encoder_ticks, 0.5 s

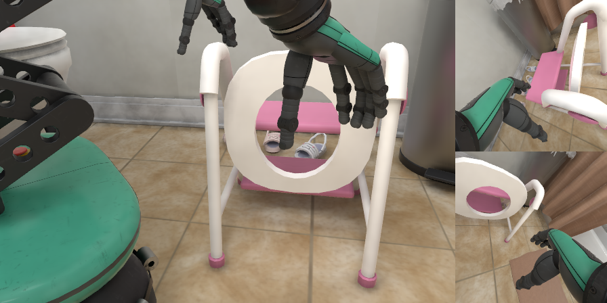R joints -23 42 11 117 28 -32 14, 390 -367 408, 0 -1 -100, 100 5 0, 92, tips 15 -7 124, 21 99 125, 4 101 125, -12 101 122, -28 100 104. L joints 23 16 -47 112 -20 -74 51, 462 20 441, 0 0 -100, -100 0 0, 96, tips 15 12 123, 21 -106 124, 4 -106 125, -13 -107 122, -28 -104 102. Torso joints 34. Camera 81 -658 583, 47 76 -44, 84 -54 -4
1789,2525,2178,3377,2368,1689,2211,92,15,-7,124,21,99,125,4,101,125,-12,101,122,-28,100,104,2314,2232,1518,3325,1820,1210,2634,96,15,12,123,21,-106,124,4,-106,125,-13,-107,122,-28,-104,102,34

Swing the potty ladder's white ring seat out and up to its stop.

2043,2566,1889,3198,2363,1763,2073,74,15,3,125,21,90,126,4,92,125,-12,91,122,-27,93,108,2300,2266,1542,3366,1845,1207,2619,96,15,12,123,21,-106,124,4,-106,125,-13,-107,122,-28,-104,102,34
